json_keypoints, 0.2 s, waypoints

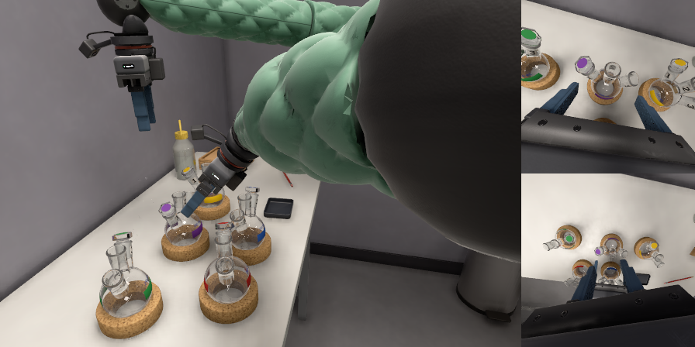R 1039 -1 313, 1 -1 -100, 38 -93 1, 43. L 959 -27 139, 64 0 -77, 0 -100 0, 101. Camera 664 521 463, 25 -88 -41, -96 -26 -3
{"right": {"points": [1038.3, 0.2, 432.8, 1027.0, 28.1, 312.4, 1050.9, -30.4, 313.2]}, "left": {"points": [882.6, -27.2, 231.7, 959.0, -87.6, 138.9, 958.9, 33.9, 139.3]}}

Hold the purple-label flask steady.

{"right": {"points": [1038.4, 0.1, 433.9, 1027.3, 28.1, 313.5, 1051.2, -30.4, 314.3]}, "left": {"points": [891.2, -27.1, 226.1, 967.8, -87.8, 133.8, 967.7, 33.6, 133.7]}}
